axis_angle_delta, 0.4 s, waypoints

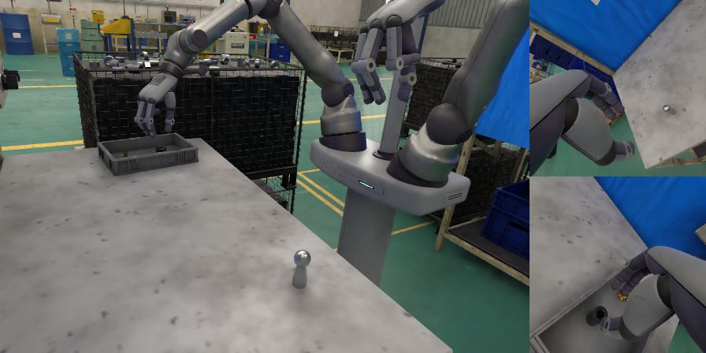R 629 -254 98, 0 0 -100, 91 42 0, 45, tips 16 21 137, 25 82 138, 5 82 138, -11 31 88. L 490 382 316, 0 24 -97, -100 1 0, 46, tips 16 -20 137, 25 -83 138, 5 -82 138, -11 -31 88. Camera 939 746 405, -51 -76 -39, -84 53 6

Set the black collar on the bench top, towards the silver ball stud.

right position: 0.0 0.0 0.0; gripper: 4.5; thumb: 0.0 0.0 0.0; index: 0.0 0.0 0.0; middle: 0.0 0.0 0.0; ring: 0.0 0.0 0.0
left position: -2.0 0.6 2.7; rotation: -1.00 0.02 -0.07 5.2; gripper: 4.6; thumb: 0.0 0.0 0.0; ring: 0.0 0.0 0.0
